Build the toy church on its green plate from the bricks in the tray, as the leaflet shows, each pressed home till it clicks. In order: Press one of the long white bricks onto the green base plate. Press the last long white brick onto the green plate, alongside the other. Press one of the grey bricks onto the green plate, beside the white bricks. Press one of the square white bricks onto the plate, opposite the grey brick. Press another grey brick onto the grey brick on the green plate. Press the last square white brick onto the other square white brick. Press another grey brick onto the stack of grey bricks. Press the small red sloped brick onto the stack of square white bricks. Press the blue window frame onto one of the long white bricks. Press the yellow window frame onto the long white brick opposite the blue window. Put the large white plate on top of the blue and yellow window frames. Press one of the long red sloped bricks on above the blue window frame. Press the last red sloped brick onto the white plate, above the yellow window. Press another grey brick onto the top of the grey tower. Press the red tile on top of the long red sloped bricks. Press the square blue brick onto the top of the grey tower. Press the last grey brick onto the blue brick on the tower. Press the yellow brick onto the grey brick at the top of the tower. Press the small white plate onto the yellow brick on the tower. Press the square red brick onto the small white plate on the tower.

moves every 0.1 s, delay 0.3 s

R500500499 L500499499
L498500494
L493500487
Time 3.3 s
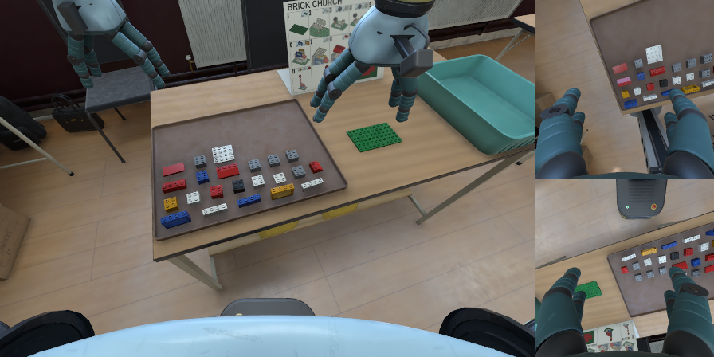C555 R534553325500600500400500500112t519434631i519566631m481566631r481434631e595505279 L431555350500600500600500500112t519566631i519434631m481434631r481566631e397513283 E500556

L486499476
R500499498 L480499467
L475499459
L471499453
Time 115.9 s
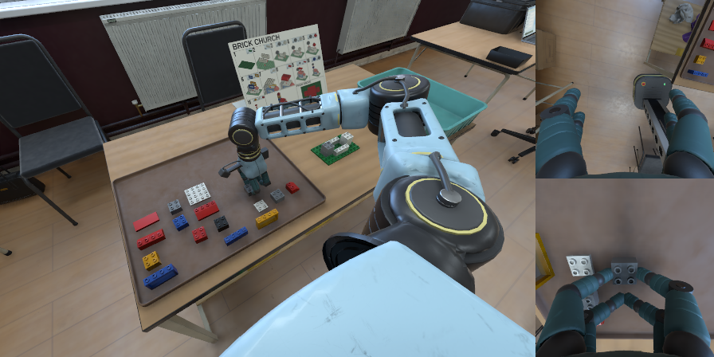C549 R489625357507600505446500584025t518479630i519520630m481504625r481494626e558552342 L377556237500600500572500569112t519566631i519434631m481434631r481566631e393527166 E456550

Rt500516495i500473489m500491495r500511495
Ri500475489r500510495
Rt500515495i500475490m500493496r500509495
R501499499t500514496i500477491m500494497r500508496
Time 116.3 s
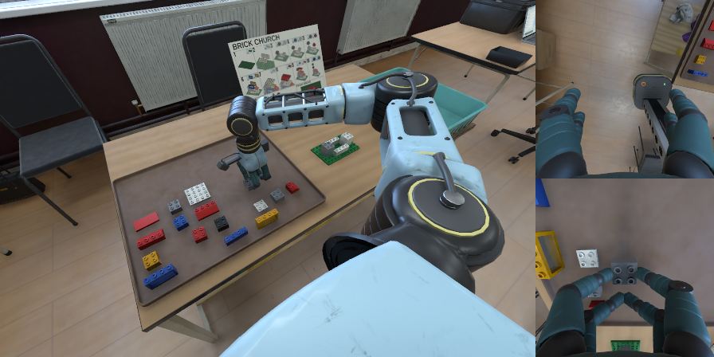C549 R489620357507600505446500584025t518479630i519520630m481504626r481494626e559551342 L377556237500600500572500569112t519566631i519434631m481434631r481566631e393527167 E456550

R504497501t500522491i500466482m500483490r500518489
R510494506t501531485i500455470m500472479r500529479
R521492513t501531484i500455469m500472478r500529478
R533493521t500532484i500454468m500472478r500530477
R544494527
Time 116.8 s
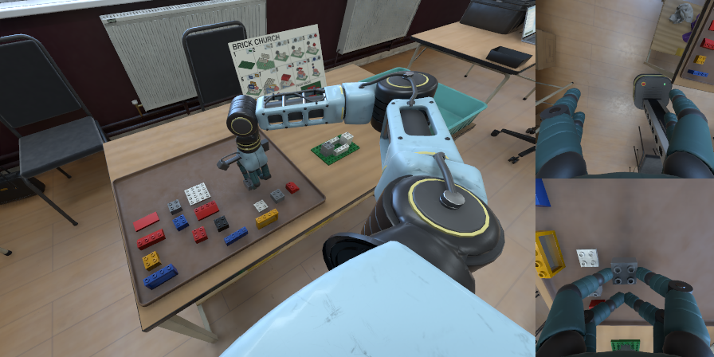C549 R489620357507600505446500584025t518479630i519520631m481505626r481494626e559550342 L377556237500600500572500569112t519566631i519434631m481434631r481566631e393527166 E456550

R552495532r500529477
R556495535
R558495536
R558495537501501500500
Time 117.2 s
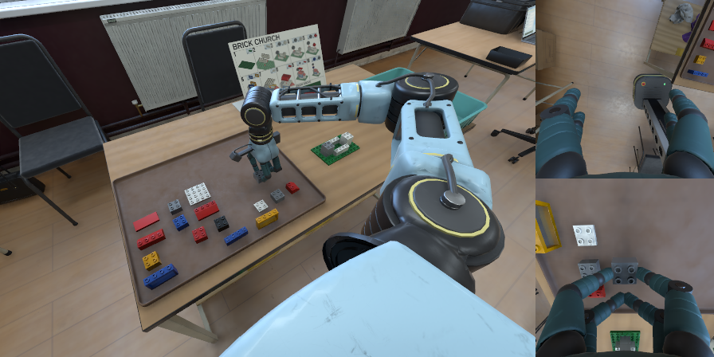C549 R498617363507600505446500584024t518480630i519520631m481504626r481495626e567550339 L377556237500600500572500569112t519566631i519434631m481434631r481566631e393527166 E456550

R558495536
R558495536
R558495536501500500500
R557495536
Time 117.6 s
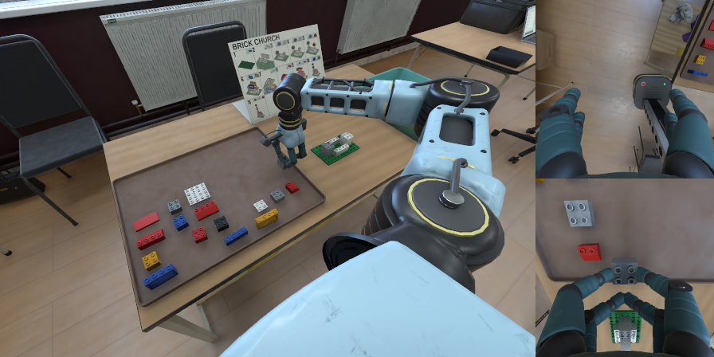C549 R517616375506600504446500584024t518480630i519520631m481504626r481495626e578549332 L376556237500600500572500569112t519566631i519434631m481434631r481566631e393527166 E456550

R555495535
R550496531
R543497527
R532502520
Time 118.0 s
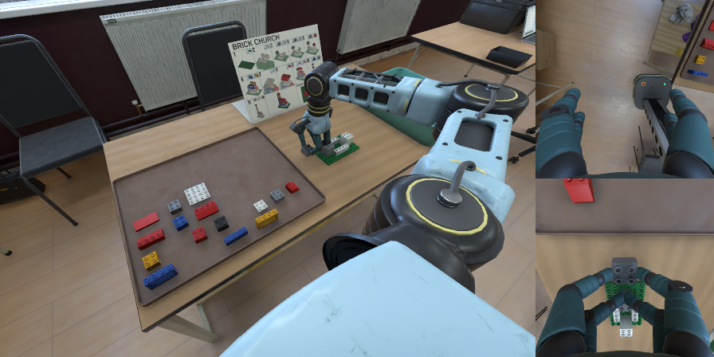C549 R537614388506600505446499584024t518480630i519520631m481504626r481495626e583549328 L376556237500600500572500569112t519566631i519434631m481434631r481566631e392527167 E456550

R520507512
R511509506
hold
hold
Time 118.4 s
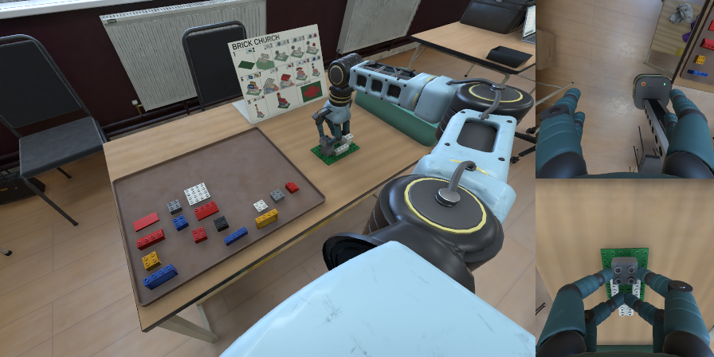C549 R553614398506600505446499584024t518480630i519520631m481504626r481495626e583549328 L376556237500600500572500569112t519566631i519434631m481434631r481566631e392527166 E456550

R500500499
hold
hold
hold
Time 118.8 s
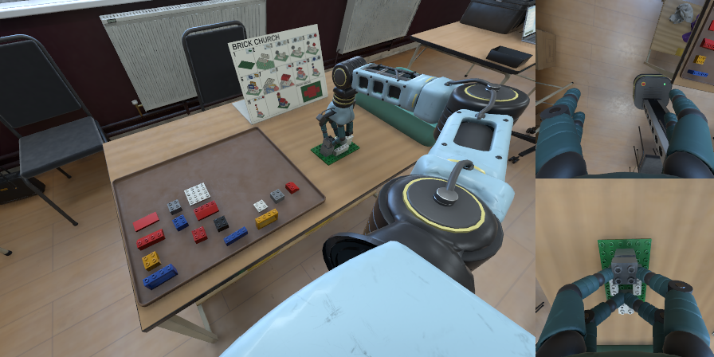C549 R555616399506600505446499584024t518480630i519520631m481504626r481495626e583549328 L376556237500600500572500569112t519566631i519434631m481434631r481566631e392527166 E456550

hold
R499499499
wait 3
R500500499501499501500
R500501499
R501502499501499501500
R501502499t500531485i500453467
R500502499
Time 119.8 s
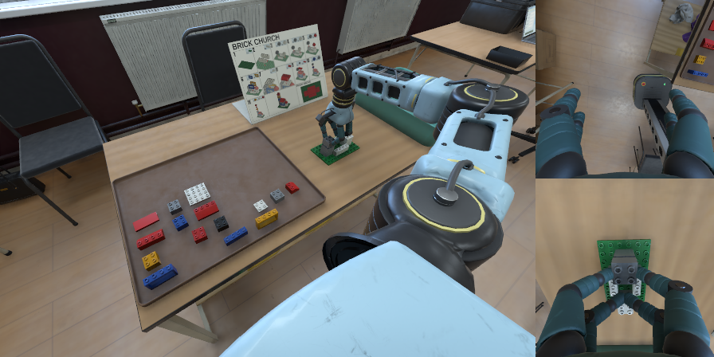C549 R555616399506600506446499584024t518480630i519520631m481504626r481495626e583549328 L376556237500600500572500569112t519566631i519434631m481434631r481566631e392527166 E456550

hold
R500501499
hold
hold
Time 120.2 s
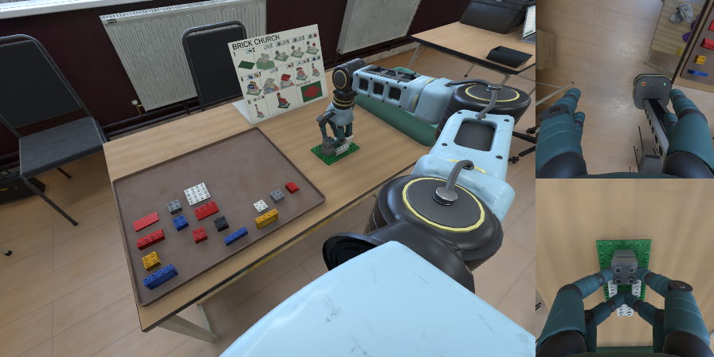C549 R555617400505600506445498584024t518480630i519520631m481504626r481495626e583549327 L376556237500600500572500569112t519566631i519434631m481434631r481566631e392527167 E456550

R500502499
R500504499
R500506499
R500508499
R501509500
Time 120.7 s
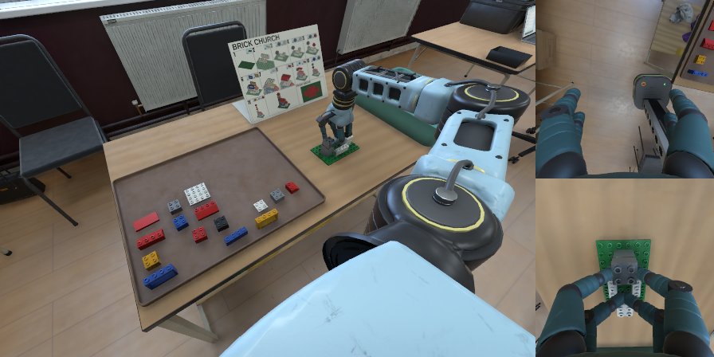C549 R555618400505600506445497584024t518480630i519520631m481504626r481495626e583549328 L376556237500600500572500569112t519566631i519434631m481434631r481566631e392527167 E456550

R501509500
hold
hold
Rt501531484i500454469
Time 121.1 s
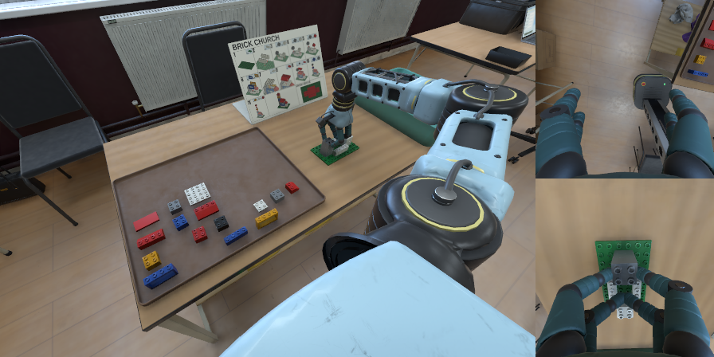C549 R555619400505600506445497584024t518480630i519520631m481504626r481495626e583549328 L376557237500600500572500569112t519566631i519434631m481434631r481566631e392527167 E456550

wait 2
R500506500t500517494i500473488m500484490r500516490
R500504500t499500500i500499500m500501500r500501500
R500502500t500498500i500502500m500502500r500498500
R500501500t500496500i500504500m500504500r500496500
Rt500491501i500508500m500515503r500485502
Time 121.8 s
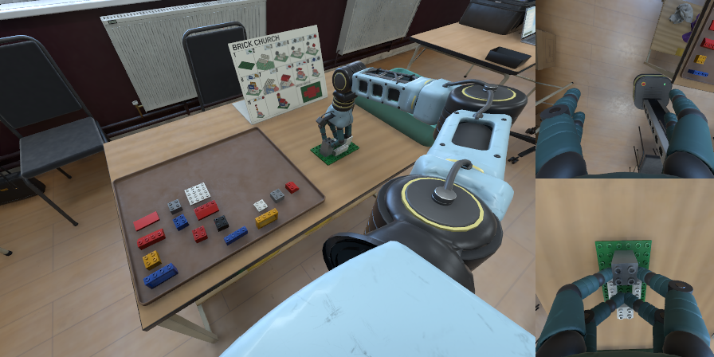C549 R555619400504600506445497584026t518479630i519521631m481505626r481494627e583549329 L376557237500600500572500569112t519566631i519434631m481434631r481566631e392527167 E456550

Rt500489501i500509500m500518504r500483503
Rt501494501i500505500m500517504r500484503
Rt501500500m500512502r500489502
Rm500507501
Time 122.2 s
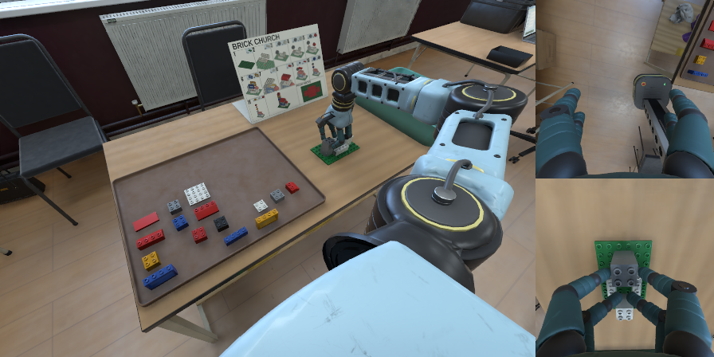C549 R555619400505600506445498584038t518472630i519527631m481513628r481486628e583549328 L376556237500600500572500569112t519566631i519434631m481434631r481566631e392527166 E456550

Rt500502500r500496501
R500494498
R500484497
R494475491m500501500
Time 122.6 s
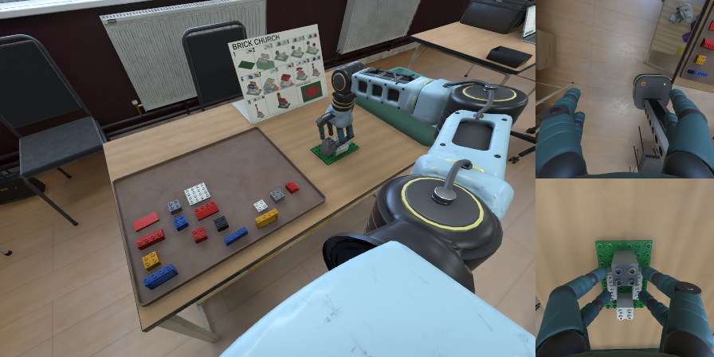C549 R555619400505600506445498584044t519470631i519530631m481528631r481472630e583549328 L376556237500600500572500569112t519566631i519434631m481434631r481566631e392527167 E456550

R485471481
R474478468500499500500
R465491457499499499500
R459504450
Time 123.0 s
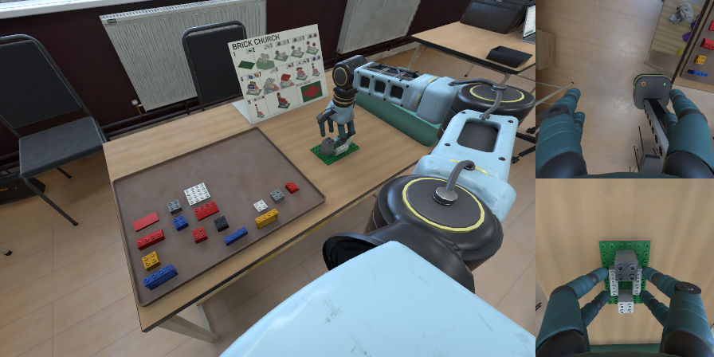C549 R553614398505600507445497584043t519470631i519530631m481529631r481471631e584548327 L376556237500600500572500569112t519566631i519434631m481434631r481566631e392527166 E456550

R457513448498499499500
R457517448
R459519448498498500500
R462517452
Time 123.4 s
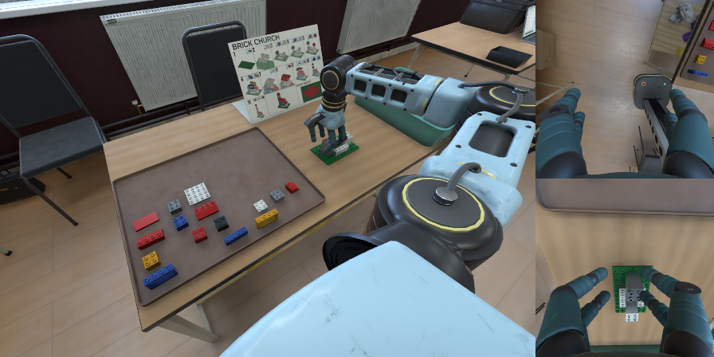C549 R542611385506600507444498583043t519470631i519530631m481529631r481471631e588547323 L376556237500600500572500569112t519566631i519434631m481434631r481566631e392527167 E456550

R466516457
R472513465499500500500
R479512474
R487509483
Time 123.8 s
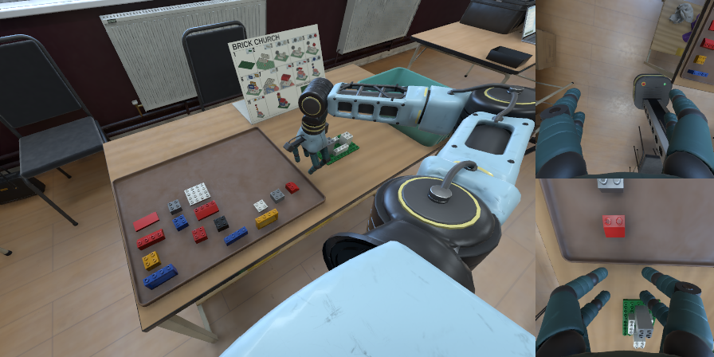C549 R528617368507600506443499582043t519470631i519530631m481529631r481471631e587547324 L376556237500600500572500569112t519566631i519434631m481434631r481566631e392527167 E456550

hold
hold
hold
R500500499
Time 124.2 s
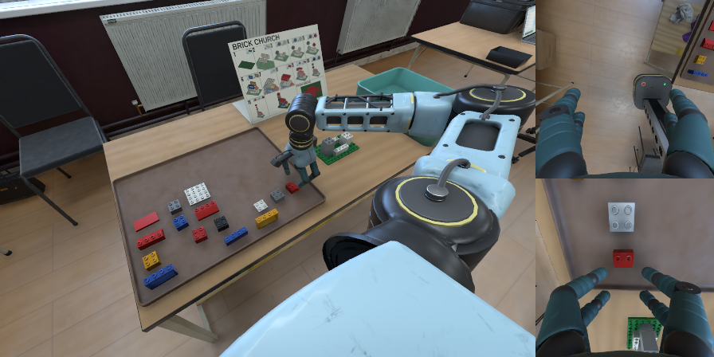C549 R521621360507600505443500582043t519470631i519530631m481529631r481471631e585548326 L376556237500600500572500569112t519566631i519434631m481434631r481566631e393527167 E456550

hold
R500501499
R501506499
R501512499
R501516499
R501516499
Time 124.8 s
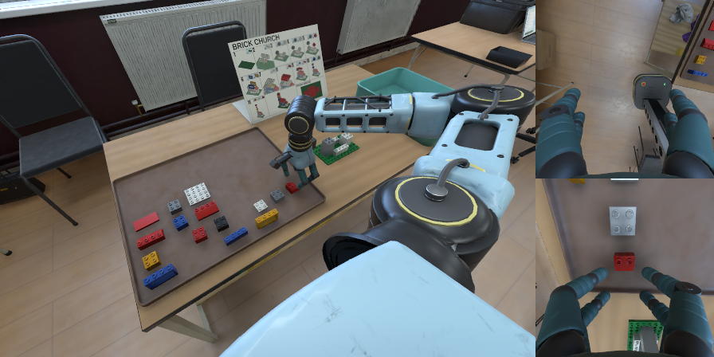C549 R521622360507600505443500582043t519470631i519530631m481529631r481471631e585548326 L376556237500600500572500569112t519566631i519434631m481434631r481566631e393527167 E456550

R501514500
R501510500
R501506499
hold
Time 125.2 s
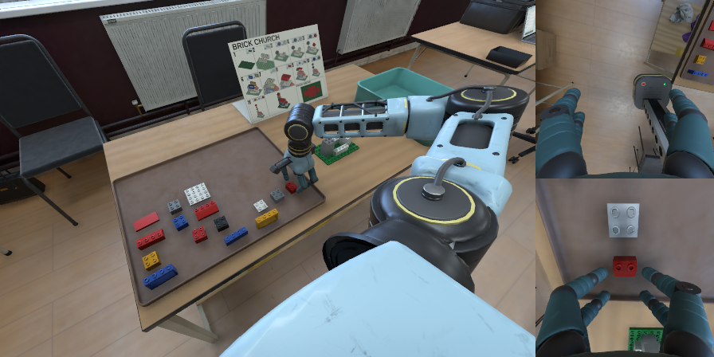C549 R521627360507600505443500582043t519470631i519530631m481529631r481471631e584549327 L376556237500600500572500569112t519566631i519434631m481434631r481566631e392527167 E456550

hold
hold
hold
hold
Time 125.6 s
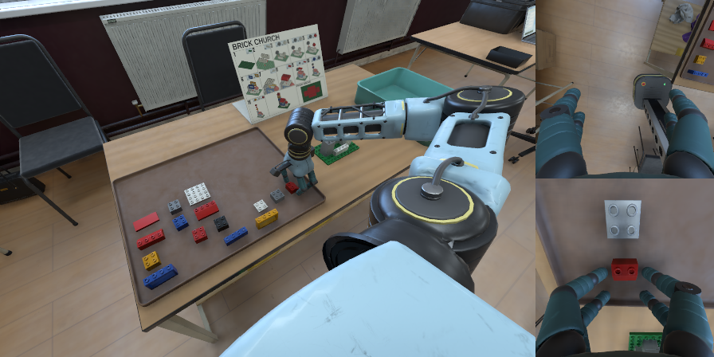C549 R521629360507600505443500582043t519470631i519530631m481529631r481471631e583549328 L376556237500600500572500569112t519566631i519434631m481434631r481566631e392527167 E456550

hold
R501500500
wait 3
Rt500505500i500494500m500495500r500506500
Rt500503500i500496500m500496500r500504500
Rt500513496i500479494m500480494r500521494
Rt500504500i500495500m500496500r500505500
Rt500503501i500497501m500498501r500503501
Rt500506499i500489497m500494499r500507498
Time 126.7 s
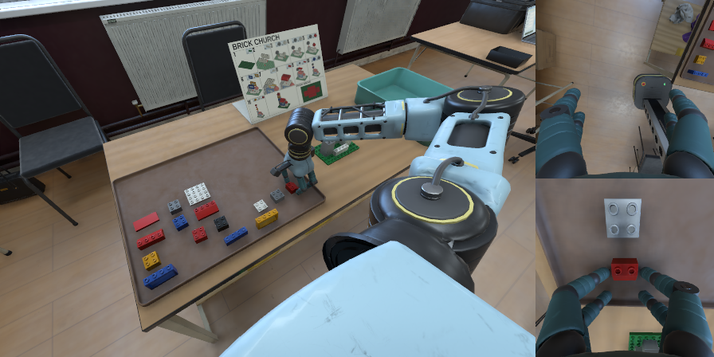C549 R521629360507600505443500582037t519473631i519527631m481526631r481474631e583549328 L376556237500600500572500569112t519566631i519434631m481434631r481566631e392527167 E456550

Rt500519493i500470486m500474488r500526487
Rt500529485i500457472m500461474r500539473
R501498499t500526488i500461477m500472482r500527482
R501492499t500525489i500462479m500479487r500520488
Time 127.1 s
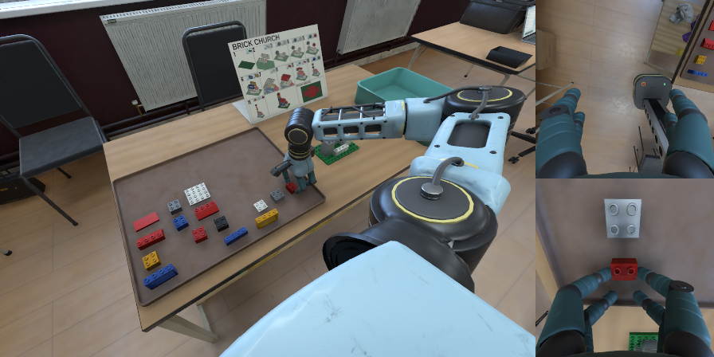C549 R521629360507600505443500582027t519478631i519521631m481516629r481486629e583549328 L376556237500600500572500569112t519566631i519434631m481434631r481566631e392527167 E456550

R501485499t500523491i500464481m500481490r500518490
R500479499t500521492i500466483m500483491r500516491
R500476499t500520493i500468485m500484492r500515492
R500481499t500518493i500470486m500486493r500513493
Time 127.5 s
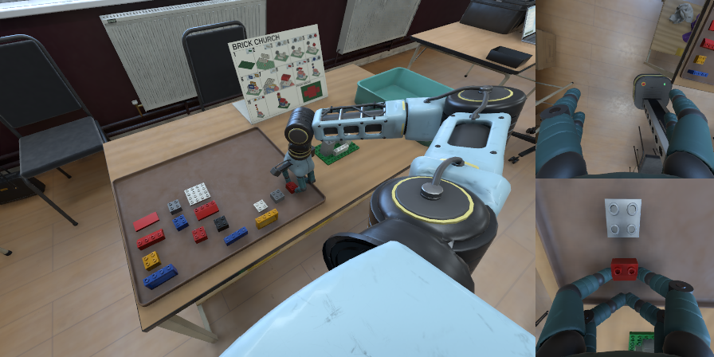C549 R521628360507600505443500582025t519479630i519520630m481506625r481496625e584549327 L376556237500600500572500569112t519566631i519434631m481434631r481566631e393527167 E456550

Rt500517494i500472488m500488494r500511494
Rt500516495i500474489m500490495r500510495
Rt500515495i500475490m500491495r500509496
Rt500514496i500476491m500492496r500508497
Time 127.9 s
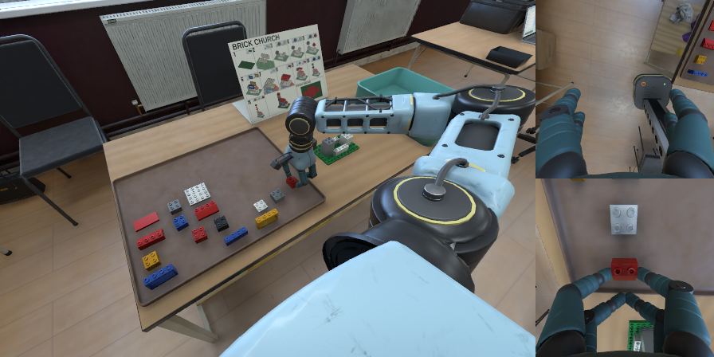C549 R521621360507600505443500582025t519479630i519520630m481506626r481495626e585548326 L376556237500600500572500569112t519566631i519434631m481434631r481566631e392527167 E456550

Ri500477491m500493497r500507497
R504497502t500521492i500466483m500483490r500517490
R509493508t500531484i500455470m500471478r500528478
R518489517i500455469m500471477r500529477
R528488527t500532484i500454468m500470477r500529477e509500491
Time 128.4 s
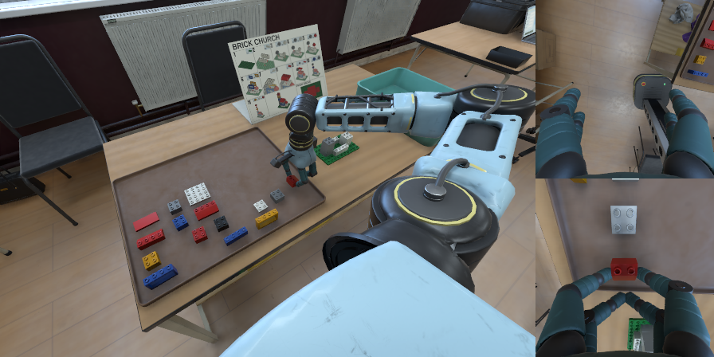C549 R521621360507600505443500582026t519479630i519520631m481506627r481495627e585548326 L376556237500600500572500569112t519566631i519434631m481434631r481566631e392527167 E456550

R537487536e510500490
R543486543e508500492
R547486546e505498495
R549486547501500500500e502499499
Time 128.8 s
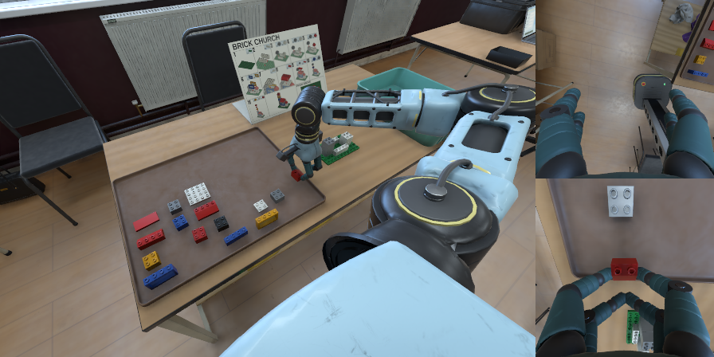C549 R526618365507600505443500582024t519479630i519520631m481506626r481496626e587547324 L376556237500600500572500569112t519566631i519434631m481434631r481566631e393527167 E456550

R549486547501501500500e499500502
R549485548e496501506
R549485548501501500500
R549486548
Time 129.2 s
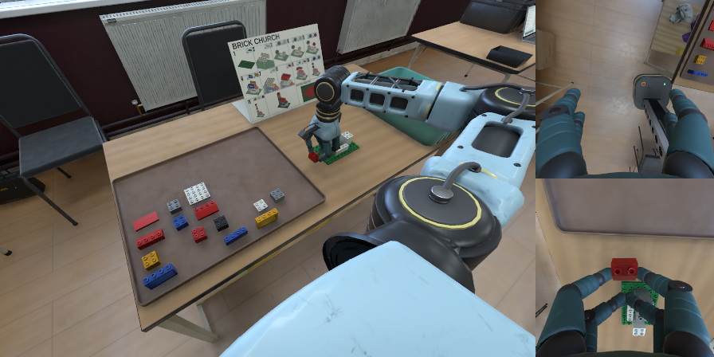C549 R543612382506600504443500582024t519480630i519520631m481506626r481496626e589547322 L376556237500600500572500569112t519566631i519434631m481434631r481566631e392527167 E456550

R548490547
R546497545502500500500
R540507538
R531518529
